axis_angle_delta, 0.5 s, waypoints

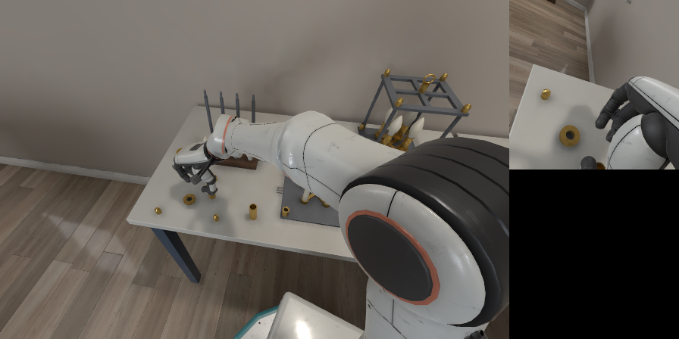R 322 555 890, -5 2 -100, 12 99 1, 30, tips 23 31 156, 23 102 158, 9 62 105, -14 57 94, -30 55 84. Base. Head 27 49. Camera 10 193 1487, 58 29 -76, 45 -89 0

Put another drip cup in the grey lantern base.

position: -1.6 2.7 -4.0; rotation: 0.28 0.00 0.96 3.6; gripper: 3.0; thumb: 0.0 0.0 0.0; index: 0.0 0.0 0.0; middle: 0.0 0.0 -0.1; ring: 0.0 0.1 -0.1; little: 0.0 0.0 0.0
base: 0.0 0.0 0.0
